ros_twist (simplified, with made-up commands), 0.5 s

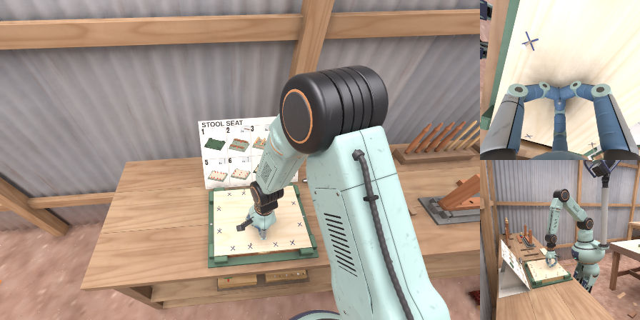R 369 100 819, 0 0 -100, 100 0 0, 0, tips 0 -6 130, 6 3 130, -5 3 131. Base. Head -5 48. Camera 47 203 1564, 67 -6 -74, -9 -100 0

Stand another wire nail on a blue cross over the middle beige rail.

twist: {linear: {x: 0.001, y: 0.000, z: 0.008}, angular: {x: 0.00, y: 0.00, z: 0.00}}
gripper: {position: 0.013}
thumb: {thumb_x: 0.000, thumb_y: -0.007, thumb_z: 0.007}
index: {index_x: 0.009, index_y: 0.005, index_z: 0.014}
middle: {middle_x: -0.010, middle_y: 0.005, middle_z: 0.013}
cmd_vel: {linear: {x: 0.000, y: 0.000}, angular: {z: 0.000}}
head: {pan: 0.00, tilt: 0.00}
